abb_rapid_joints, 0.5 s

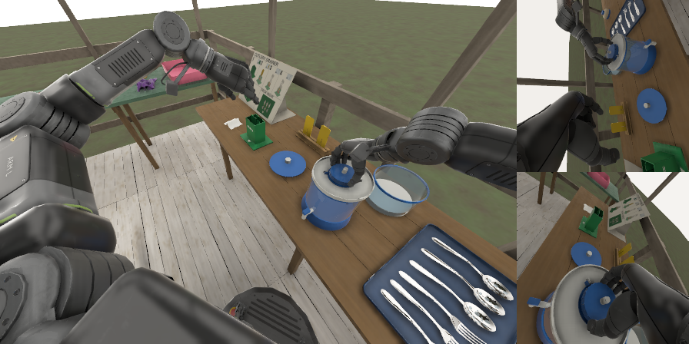R joints 104 37 -97 109 75 -56 41, 488 -46 202, 0 0 -100, 79 61 0, 66, tips 15 8 124, 22 88 125, 4 89 125, -13 84 122, -28 85 109. L joints 106 64 -83 91 119 -62 -80, 550 289 331, 60 -3 -80, 4 100 0, 45, tips 15 -6 125, 15 -87 126, 6 -44 74, -10 -41 65, -22 -39 60. Torso joints 267. Base. Head 24 45. Camera 97 35 575, 60 29 -75, 40 -91 -2
T_ROB_R: MoveAbsJ [104.3,36.6,-97.4,108.6,74.8,-56.5,41.0], vmax, fine, tool0;
T_ROB_R: g_MoveTo 66.2;
T_ROB_R: Set_thumb [14.7,7.5,124.4];
T_ROB_R: Set_index [21.9,88.0,125.2];
T_ROB_R: Set_middle [4.3,89.4,125.2];
T_ROB_R: Set_ring [-12.9,83.6,121.8];
T_ROB_R: Set_little [-27.8,85.3,109.1];
T_ROB_L: MoveAbsJ [105.8,64.5,-83.0,90.5,118.6,-62.4,-80.2], vmax, fine, tool0;
T_ROB_L: g_MoveTo 44.5;
T_ROB_L: Set_thumb [15.4,-5.9,124.7];
T_ROB_L: Set_index [14.8,-87.2,125.7];
T_ROB_L: Set_middle [6.2,-43.7,73.9];
T_ROB_L: Set_ring [-9.8,-40.7,65.4];
T_ROB_L: Set_little [-21.7,-38.6,59.7];
Set_torso [267.3];
Set_base [0.0,0.0,0.0];
Set_head [23.9,45.0];

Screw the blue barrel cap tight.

T_ROB_R: MoveAbsJ [105.8,21.2,-98.5,106.0,64.2,-91.4,103.2], vmax, fine, tool0;
T_ROB_R: g_MoveTo 51.1;
T_ROB_R: Set_thumb [16.2,35.2,120.6];
T_ROB_R: Set_index [20.9,72.8,124.5];
T_ROB_R: Set_middle [3.8,78.9,124.2];
T_ROB_R: Set_ring [-12.7,80.6,121.7];
T_ROB_L: MoveAbsJ [105.6,64.5,-83.1,90.5,118.6,-62.3,-80.2], vmax, fine, tool0;
T_ROB_L: Set_thumb [15.4,-5.8,124.7];
T_ROB_L: Set_index [14.8,-87.7,125.7];
T_ROB_L: Set_middle [6.2,-43.8,73.8];
T_ROB_L: Set_ring [-9.9,-40.8,64.7];
T_ROB_L: Set_little [-21.5,-38.6,59.7];
Set_base [0.0,0.1,0.0];
